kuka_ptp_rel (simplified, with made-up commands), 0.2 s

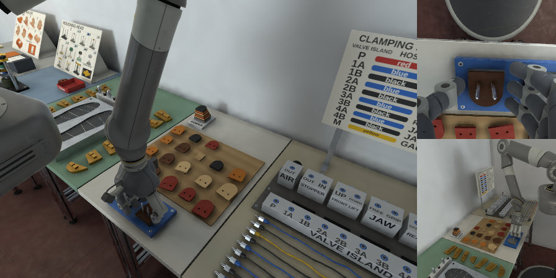R joints 27 64 5 139 20 -27 -108, 292 -85 851, -1 0 -100, 19 98 0, 62, tips 0 -44 176, 30 41 178, 0 41 178, -30 41 178. Torso joints 981. Base. Camera -42 -445 1451, 72 35 -60, 44 -90 1

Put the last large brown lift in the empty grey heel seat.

PTP_REL {A1 -1.46, A2 -5.50, A3 -0.08, A4 2.69, A5 -0.05, A6 3.29, A7 0.03}
GRIP(63.4)
